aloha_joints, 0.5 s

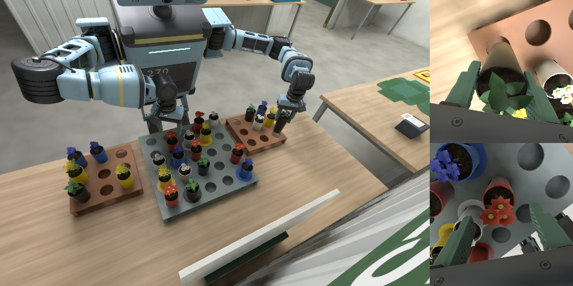R joints 124 30 -104 122 -85 77 -56, 376 -89 123, 0 1 -100, -56 -83 -1, 67. L joints 99 69 -77 98 86 -92 -6, 478 435 113, 0 0 -100, -56 -83 0, 50. Torso joints 447. Base. Camera 923 -218 708, -55 35 -76, 44 89 10
[1.732, 1.211, -1.340, 1.710, 1.500, -1.604, -0.106, 0.45, 2.167, 0.521, -1.820, 2.133, -1.490, 1.344, -0.969, 0.61, 0.447, 0.000, 0.000, 0.000]

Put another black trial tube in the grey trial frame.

[1.792, 1.057, -1.334, 1.869, 1.524, -1.683, 0.203, 0.42, 2.236, 0.807, -1.834, 2.296, -1.464, 1.393, -1.094, 0.61, 0.445, 0.000, 0.000, 0.000]
